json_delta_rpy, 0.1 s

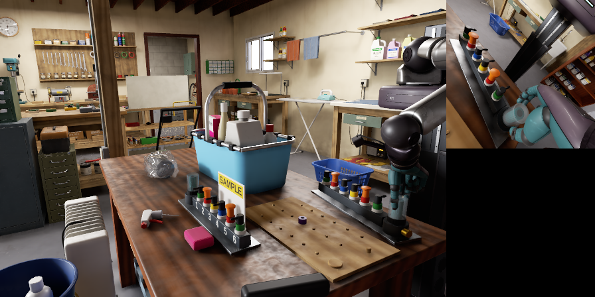R 409 188 103, 0 0 -100, -95 -30 0, 51, tips 14 15 124, 24 80 125, 7 82 126, -10 42 57, -22 41 51. Base. Camera 1166 651 435, -44 -87 -22, -89 45 -3

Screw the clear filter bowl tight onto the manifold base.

{"arm": {"position": {"x": -0.4, "y": 0.0, "z": 9.2}, "grip": 0.65, "index": {"index_x": 0.1, "index_y": -1.6, "index_z": 0.4}, "middle": {"middle_x": -0.5, "middle_y": -1.1, "middle_z": 0.7}, "ring": {"ring_x": 0.0, "ring_y": -1.8, "ring_z": 1.0}}}
